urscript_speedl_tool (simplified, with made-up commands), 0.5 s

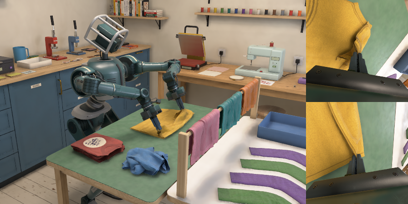R 35 709 1581, 45 84 -29, 71 -54 -45, 2. L 182 680 1835, 40 91 -7, 88 -41 -23, 3. Base. Camera 1534, 0 33 94, 100 0 0

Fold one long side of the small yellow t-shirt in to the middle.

right: speedl(in_tool([0.001, 0.035, 0.005, 0.21, 0.00, 0.00]), a=5)
right: rq_move(254)
left: speedl(in_tool([-0.024, 0.102, 0.017, 0.39, -0.10, 0.29]), a=5)
left: rq_move(252)
set_base([0.000, 0.000, 0.000])
